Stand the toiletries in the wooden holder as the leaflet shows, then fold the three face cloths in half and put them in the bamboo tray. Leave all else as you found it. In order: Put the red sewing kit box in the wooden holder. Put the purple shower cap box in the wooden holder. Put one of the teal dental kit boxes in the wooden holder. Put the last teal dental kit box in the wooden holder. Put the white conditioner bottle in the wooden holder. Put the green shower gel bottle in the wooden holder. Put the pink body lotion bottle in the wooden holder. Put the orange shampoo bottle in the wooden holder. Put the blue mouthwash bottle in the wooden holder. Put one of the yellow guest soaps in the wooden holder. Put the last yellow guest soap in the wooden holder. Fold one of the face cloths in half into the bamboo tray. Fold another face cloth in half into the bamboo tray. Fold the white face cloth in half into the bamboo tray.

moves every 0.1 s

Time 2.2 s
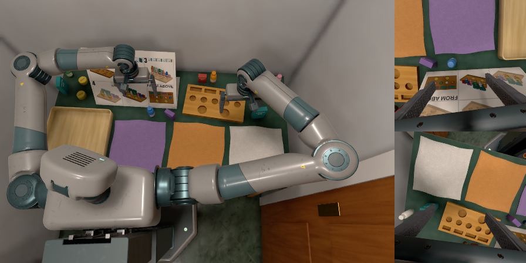C570 R543732359500600500400500495128e592660289 L436751386500600500400500495128e352690375

R499499499 L499499499
hold
R500499499
R501499499501501500500
R502500499501502501500
R504501500501503502500
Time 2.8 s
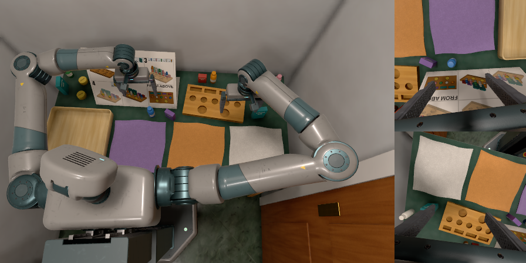C570 R544732359499600500400499496128e592661288 L436751386500600500400500495128e352690375

R505503500501503502500e504509496
R507504501502504502500e504510495
R507505501502505503500e505512493
R508505502502505503500
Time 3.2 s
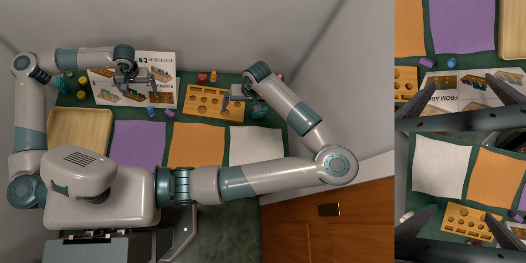C570 R546734360496600502400496500128e594664286 L436751386500600500400500495128e352690375

R508507502502506504500
R509509503502506504500
R508511504502506505500
R507512505502506505500
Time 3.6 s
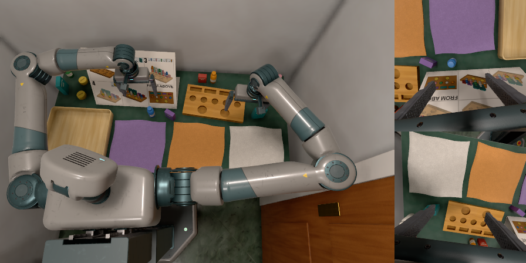C570 R549737361491599505401491507128e596672284 L436751386500600500400500495128e352690375

R506513506502506506500e507529497
R504515508502507506500e507532499
R502516510502506506500e507535501
R500518512502505506500e505537507
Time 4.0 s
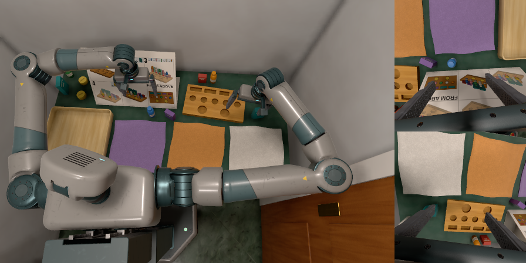C570 R551742364484598508402484513128e598681283 L436751386500600500400500495128e352690375

R497519514502505507500e504539510
R494519516501504507500e504542513
R490519518501503506500e502541518
R486519520501502506500
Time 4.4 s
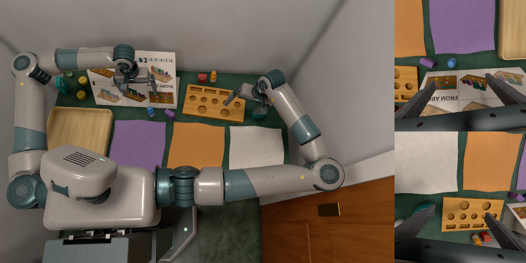C570 R549749370477597510404476517128e600693286 L436751386500600500400500495128e352690375

R483519523501502505500e498538526 Le501501499
R480518525501501505500e496537530
R477516527501500504500e494533534
R473515529501499503500e492530537
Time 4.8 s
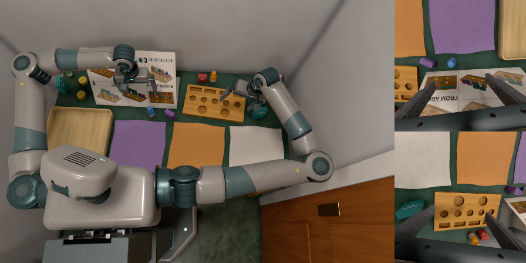C570 R543755378472595510406470518128e599704294 L436751386500600500400500495128e352690375

R472513530501498502500e490522540
R470510531501498501500e488518542
R469507531501497500500e487515542
R468504531501497499500e485511544
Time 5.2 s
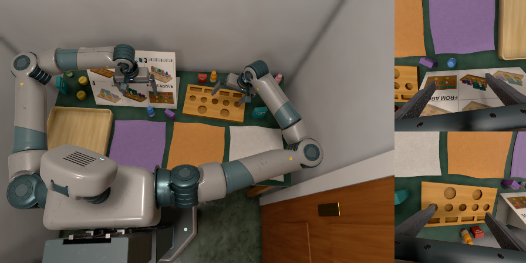C570 R534758388470595510406469515128e595710307 L436751386500600500400500495128e352690375

R467502531502496498500e484505544
R468499531502496497500e483500544
R469497530502496496500e482496543
R470495529502497495500e481493542
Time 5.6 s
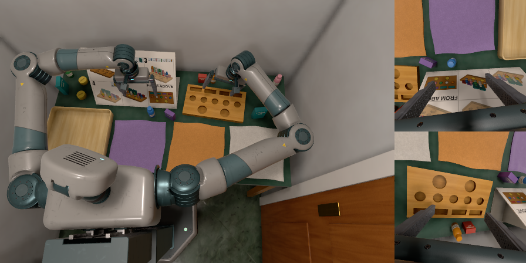C570 R524759398473596510405472511128e590711321 L436751386500600500400500495128e352690375

R472494528502497494500e480488541
R474492526503497493500e480486538
R476491525503497493500e480482536
R479489524503497492500e481480532
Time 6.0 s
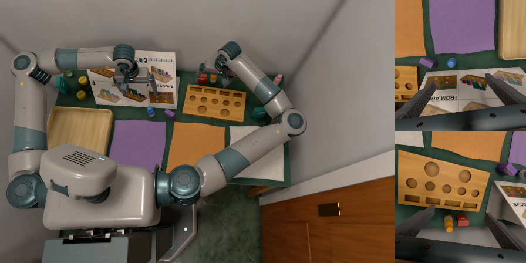C570 R515757406480597512403479507128e584707333 L436751386500600500400500495128e352690375

R481488523503498492500e480478532
R484487521504498492500e480478529
R486487519504499492500e482478525 Le501501500
R488486518504499492500e482478522 Le500499500
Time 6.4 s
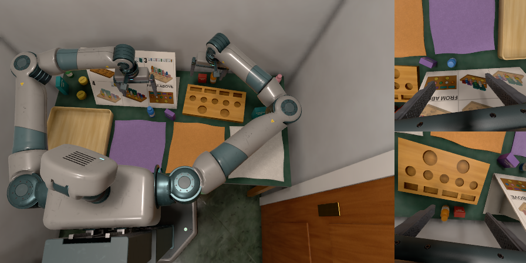C570 R511753414488598515401487504128e578700342 L436751386500600500400500495128e352690375

R490486516504499492500e482478521
R492487514503499493500e484481518
R494487513503499494500e486480514
R495489511503500494500e488484512
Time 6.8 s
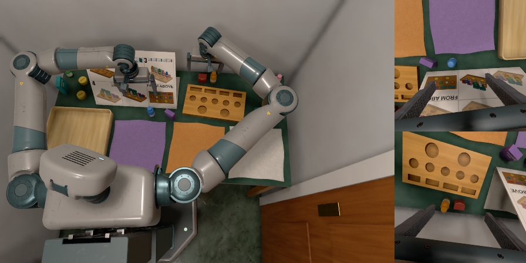C570 R508749418495598518400495503128e573693347 L436751386500600500400500495128e352689375

R496490509503500495500e489485510
R497490507502500496500e490487509
R498493505502500497500
R498494503
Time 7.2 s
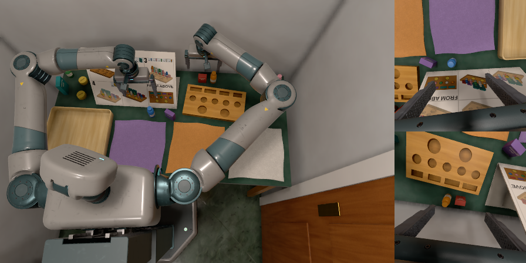C570 R507747421500598520400499503128e570688350 L436751386500600500400500495128e352689375

hold
hold
R499498499500500499500
hold
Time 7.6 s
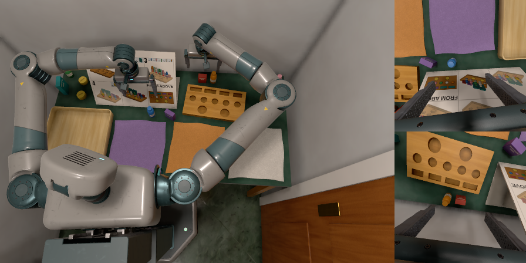C570 R507747421500598521400500503128e570688350 L436751386500600500400500495128e352689375

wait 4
R499498498
hold
R498497498
hold
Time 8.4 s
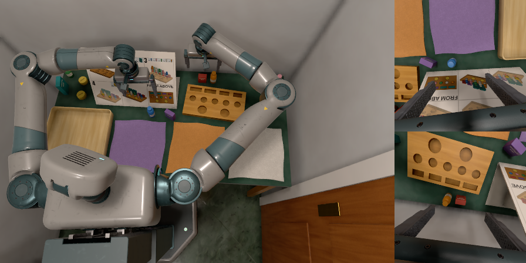C570 R507746421501598521400500503128e569688350 L436751386500600500400500495128e352689375

hold
R499499499
hold
R499500499500500500496 L498499499
R499501499 L493498499
R499503500500500500491 L486497499500500500493
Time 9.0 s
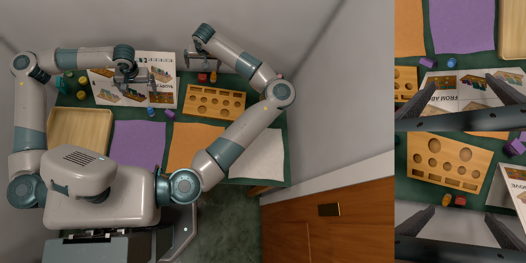C570 R507746421501598520400500503128e569688350 L436751386500600500400500495128e352689374

R499504500 L476496499
R499505500500500500483 L466495498500499500493
R499507501 L455493498
R499509501501501500489 L445492498500498500491
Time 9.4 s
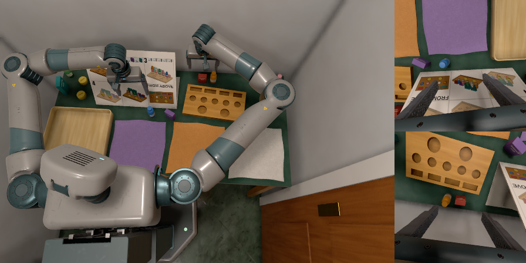C570 R507748422500598520400500503111e569689350 L427750386500600500400500494114e343689372

R499511502 L438491499
R499512502501501500488 L433492500500498500492
R499513502 L431492501
R500514502500500500488 L430493503500498500492
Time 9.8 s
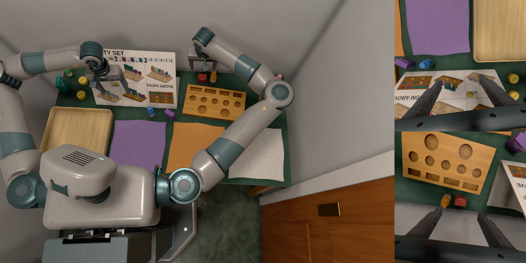C570 R507752423501598521400500504090e569691351 L407747386500600500400500492097e325689365

R500516502 L431494505500498500500
R499517503500501500490 L431496507500498500492
R499517503 L431497510500498501500e453502466
R499517503500501500491 L431498512500498501492
